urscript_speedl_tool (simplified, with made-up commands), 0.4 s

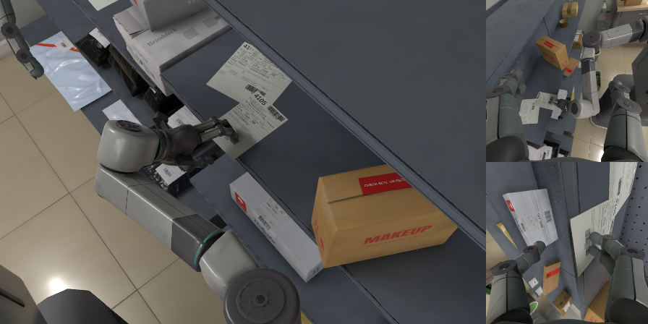R -97 864 533, 63 68 38, 58 -73 35, 67, tips 0 -43 146, 12 42 147, -12 42 147. L -244 442 465, 72 55 -43, -62 21 -76, 126, tips 0 75 145, 12 -74 147, -12 -74 147. Camera 2040, -5 87 50, 100 5 0

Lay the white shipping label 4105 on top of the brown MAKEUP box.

right: speedl(in_tool([-0.006, -0.023, -0.024, 0.00, 0.00, 0.00]), a=5)
right: rq_move(122)
right: set_thumb([0.000, 0.000, 0.000])
right: set_index([0.000, 0.000, 0.000])
right: set_middle([0.000, 0.000, 0.000])
left: speedl(in_tool([0.000, 0.000, 0.000, 0.00, 0.00, 0.00]), a=5)
left: rq_move(0)
left: set_thumb([0.000, 0.000, 0.000])
left: set_index([0.000, 0.000, 0.000])
left: set_middle([0.000, 0.000, 0.000])
